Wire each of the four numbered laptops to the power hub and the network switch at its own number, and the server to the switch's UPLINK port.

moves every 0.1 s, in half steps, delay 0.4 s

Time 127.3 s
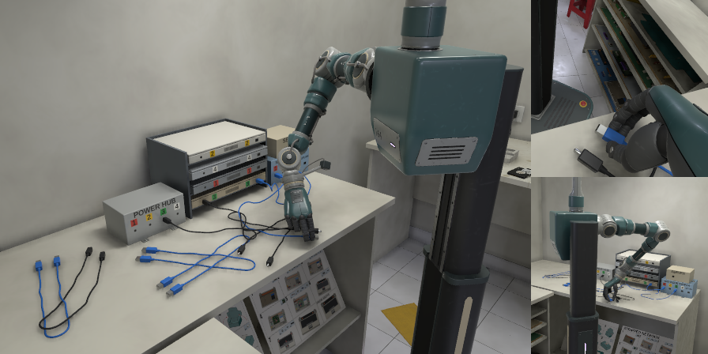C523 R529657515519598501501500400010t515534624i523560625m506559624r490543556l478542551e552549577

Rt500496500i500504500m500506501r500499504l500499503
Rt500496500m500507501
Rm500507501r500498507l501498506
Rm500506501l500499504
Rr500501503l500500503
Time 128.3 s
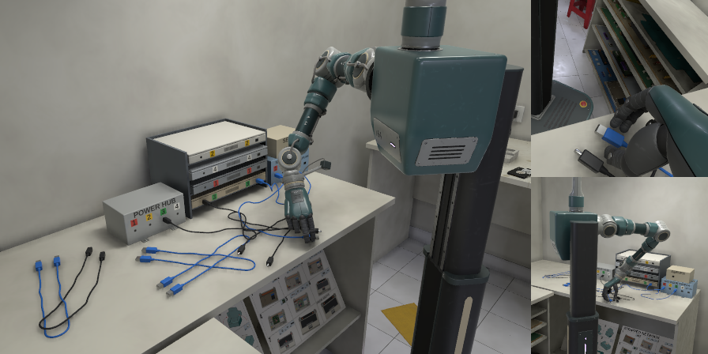C523 R530657515519598501501500400025t515527624i523566625m506568625r490542563l478540557e552549577

R487446506499488502500m500499500
R473426516501476503500m500497499l500499501
R456430532499466502500
R439452545499464502500
R439482543499470502500
R456510530499480502500
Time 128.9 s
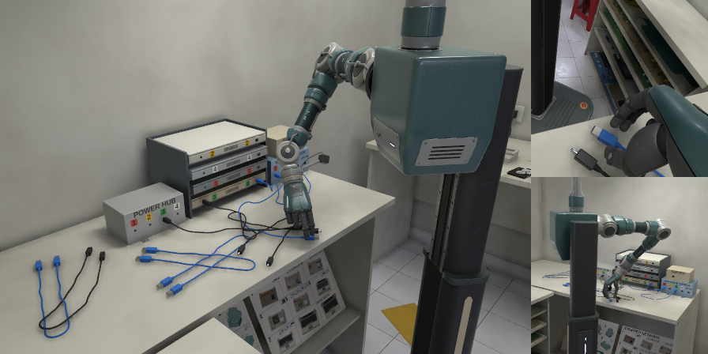C523 R528651516518598501506500400026t515527624i523566625m506570626r490540566l479540559e553544578

R478518514500490500500
R495510503
hold
hold
hold
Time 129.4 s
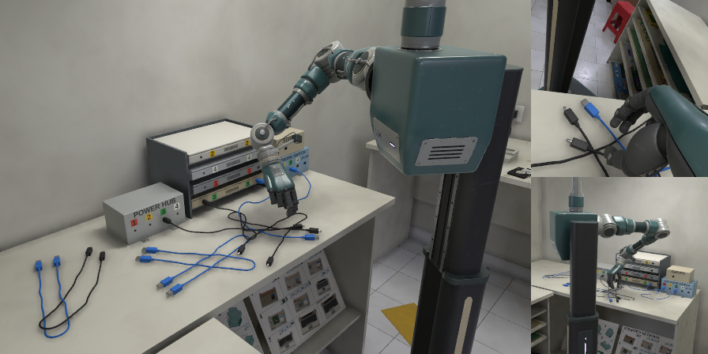C523 R515642527515599505532500405024t515527624i523566625m506567625r490540566l478539560e551546577

R509506503m500499500
R519514506501500503500t501509498i500496499m500495498r500500499l501500499
R531524508500500506500t500501500i500498500m500498500r500501500l501500500
R537532510497498509500t500507498i500496499m500496499r500500499
R534542511496498513500t501516495i499492498m500492498r500500498l500501498
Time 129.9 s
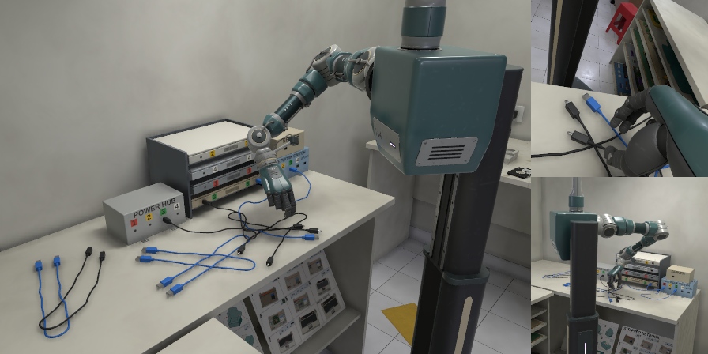C523 R514643527515599506534500406024t515527624i523566625m506567625r490540566l478539560e550547577

R528546510496498513500t500501500i500499500m500499500r500500501l500501500
R518536504497498509500t501507498i500496499m500496498r500500499l500500499
R507524498t499489504i501505502m500505502r500500501l500500501
R503512497
Rt499490503i501505501m500505502r500500501l500500501
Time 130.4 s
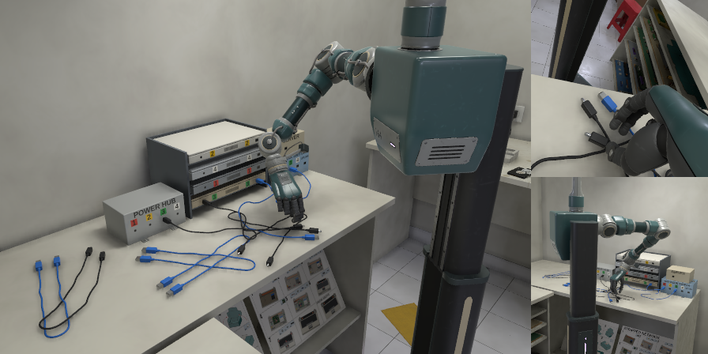C523 R520651530509600504535501406011t515535622i523561624m506562624r490540565l479539559e552545577

Ri500502500
R501500498t500498500
Rt500501500
Rt500501500
Rt500504500i500498500m500498501
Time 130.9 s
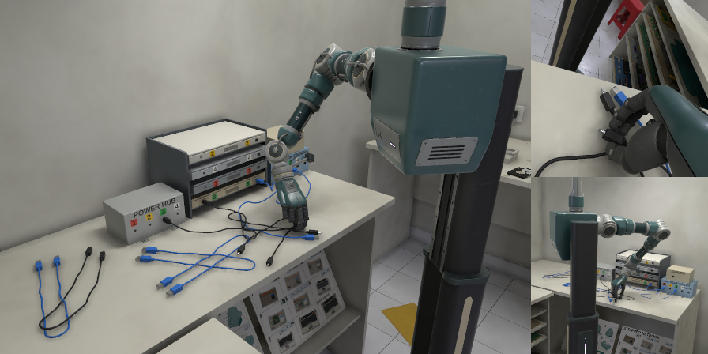C523 R523657531505600502536501407017t515531624i524563626m506563625r490540566l478539559e552547577

Rt500506500i500495500m500496500
Rm500495500
Rt500502500i500499500m500499500
Rt501507498i499497499m500496499r500500499
Rt501515495i499493498m500492497r500500497l501500497
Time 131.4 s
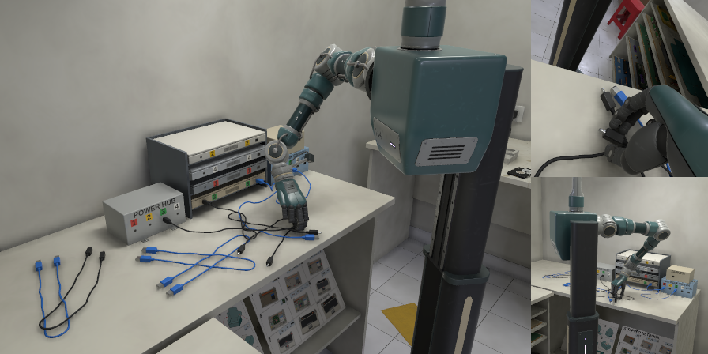C523 R522657531505600502536501407019t515530625i524564625m506564625r490540566l478539559e552547577

Rt502518493i499491497m499490496
Rt501516494m499492496r500500497
Rt501514495i499493498m499493497r500500497l501500498
Ri499494498l501501498
Rr500500497l500500498
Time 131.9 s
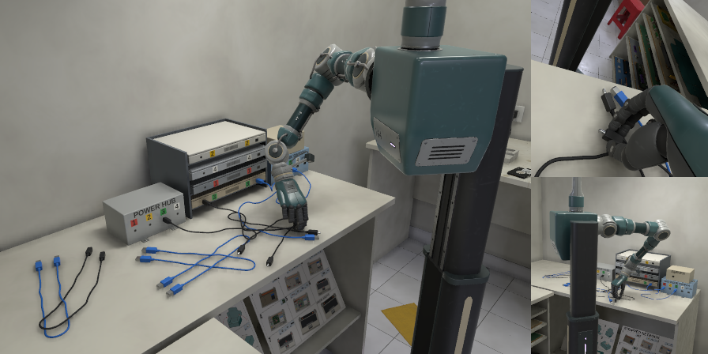C523 R522657530505600502536500407009t515536624i523560625m506560625r490540565l479539559e552547577

Rt501513496r500500497l500500498
Rt501512496l500500498
Ri499495498m500494497r500501497l500501498
Rt501511497m500494498l500501498
hold
Rr500501499l500501499
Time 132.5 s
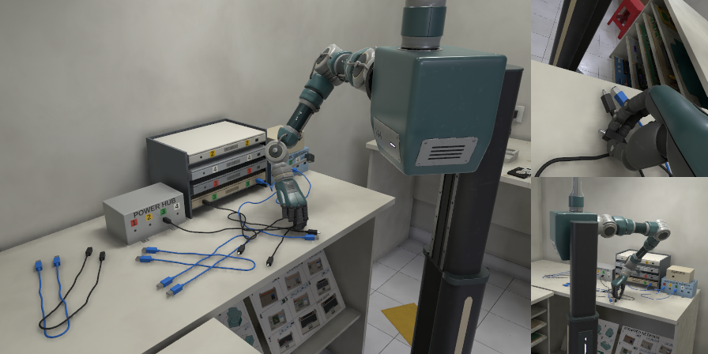C523 R522657531505600502536501407008t515536624i524559625m506559625r490540560l479540554e552547577

R499486497t502519493i498491497m499490496r499502500
R493466496501498503500t503527488i498487495m499486493
R479450493502488501500r499502499
R460442487503474499500r500501499
R444448483504460499500
